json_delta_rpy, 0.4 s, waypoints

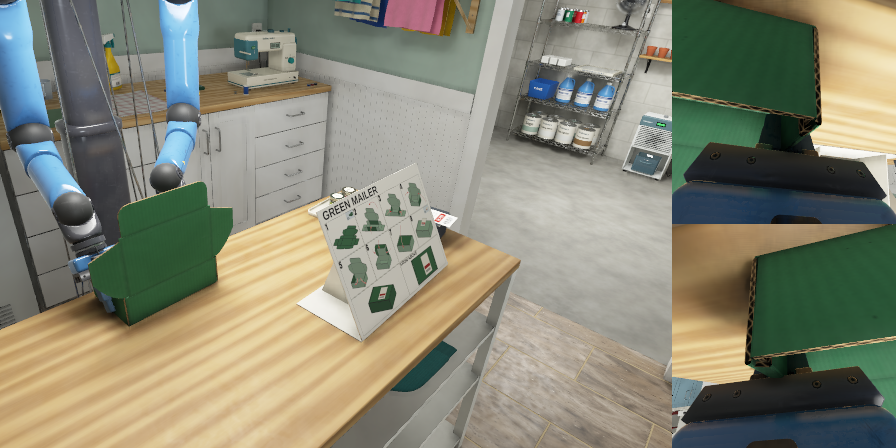R 490 -245 25, 53 2 -85, -3 100 1, 13. L 485 -21 37, 54 2 -84, -3 100 1, 14. Base. Camera 1361 -560 711, -56 67 -48, 74 67 8

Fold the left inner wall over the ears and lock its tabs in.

{"right": {"position": {"x": 0.9, "y": 0.6, "z": -6.4}, "rotation": {"roll": -0.7, "pitch": -0.9, "yaw": 0.2}, "grip": 0.10}, "left": {"position": {"x": 0.9, "y": 0.0, "z": -0.1}, "rotation": {"roll": -0.2, "pitch": 0.3, "yaw": -0.3}, "grip": 0.10}, "base": {"forward": 0.0, "left": -0.4, "turn_left": 0.0}}
